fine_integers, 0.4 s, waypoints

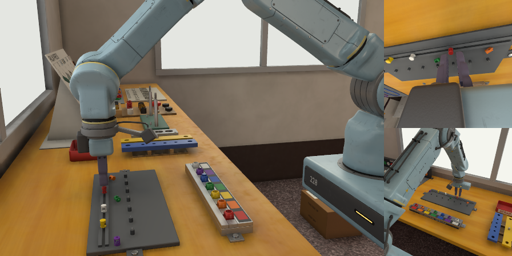R 650 -29 45, 0 0 -100, 4 -100 0, 15. Base. Camera 626 693 321, -20 -95 -24, -98 21 -1
64991,-2891,4520,31393,571,-8,1491,0,0,0

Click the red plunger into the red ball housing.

64988,-2898,3492,31398,-252,-7,1440,0,-7,0
